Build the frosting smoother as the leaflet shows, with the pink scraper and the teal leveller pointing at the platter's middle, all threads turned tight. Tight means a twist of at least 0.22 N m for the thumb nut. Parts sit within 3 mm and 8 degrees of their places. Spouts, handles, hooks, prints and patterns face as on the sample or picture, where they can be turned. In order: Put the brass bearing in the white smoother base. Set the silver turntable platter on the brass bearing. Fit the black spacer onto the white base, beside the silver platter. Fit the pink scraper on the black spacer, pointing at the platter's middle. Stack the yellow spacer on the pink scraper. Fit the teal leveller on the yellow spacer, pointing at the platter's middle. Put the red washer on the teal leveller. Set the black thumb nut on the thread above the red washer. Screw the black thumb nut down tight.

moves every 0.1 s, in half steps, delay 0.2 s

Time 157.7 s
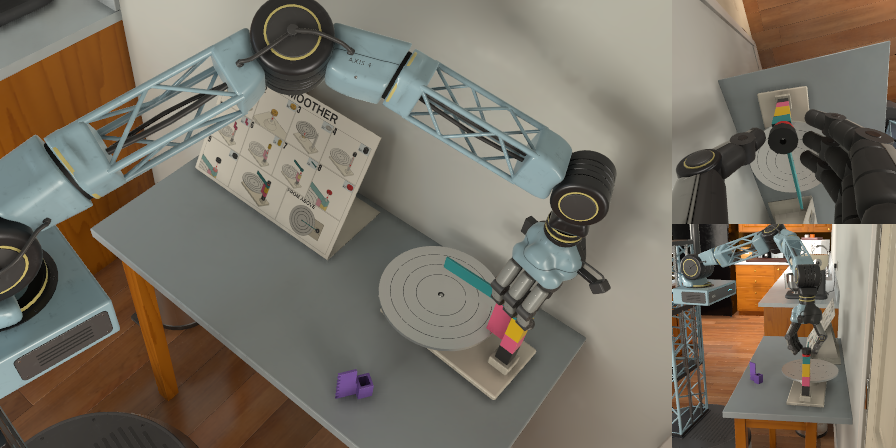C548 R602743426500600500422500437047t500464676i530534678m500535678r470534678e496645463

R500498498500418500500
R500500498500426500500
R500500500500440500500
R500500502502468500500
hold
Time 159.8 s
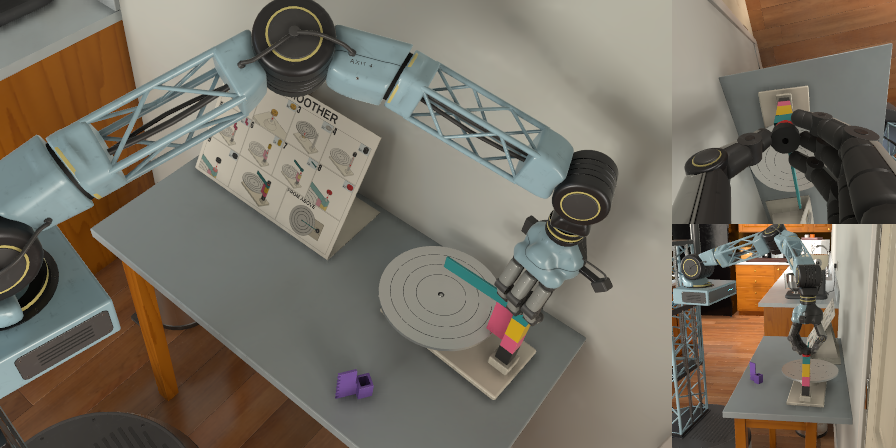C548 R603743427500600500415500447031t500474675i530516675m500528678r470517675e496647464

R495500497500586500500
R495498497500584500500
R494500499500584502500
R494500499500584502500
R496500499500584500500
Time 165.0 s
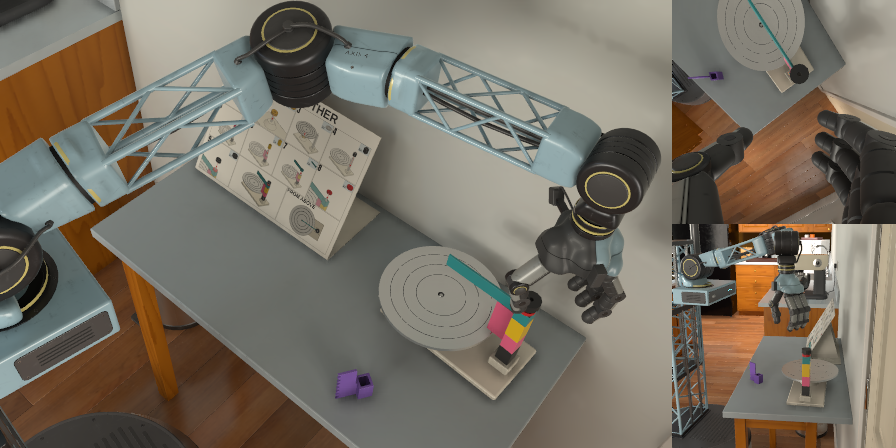C548 R598714406500600500599500513080t500448676i530550678m500551678r470550678e498649463

R500500500
done
